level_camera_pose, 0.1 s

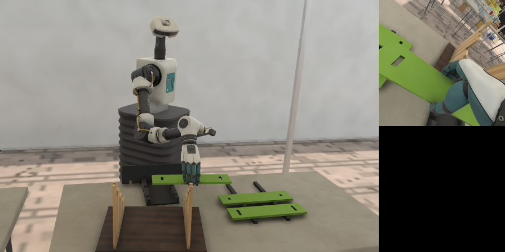R 48 619 1356, 1 100 1, 14 0 -99, 70, tips 15 4 125, 21 89 125, 4 89 125, -12 89 121, -28 85 109. Base. Camera 746, 1 28 96, 100 -5 0
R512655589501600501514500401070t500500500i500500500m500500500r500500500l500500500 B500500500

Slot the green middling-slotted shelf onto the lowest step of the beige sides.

R500655581501600501513501401055t502545491i500473497m500486498r500492500l500501500
